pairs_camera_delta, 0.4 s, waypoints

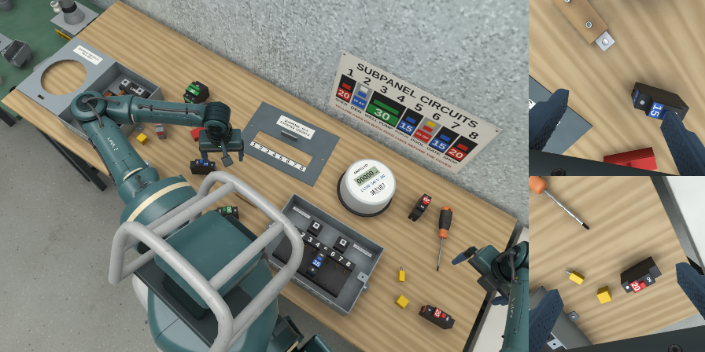R 507 249 943, -1 41 91, 62 71 -32, 110. L -120 -54 1152, -2 43 90, -100 4 -4, 90. Base. Camera 1977, 1 -42 -91

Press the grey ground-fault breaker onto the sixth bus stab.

R: position x=+0 y=+0 z=+0 | L: position x=-105 y=-53 z=+23 rotation rx=+1.0 ry=-17.4 rz=-36.5 | base forward=+0 left=+0 turn_left=+0.0
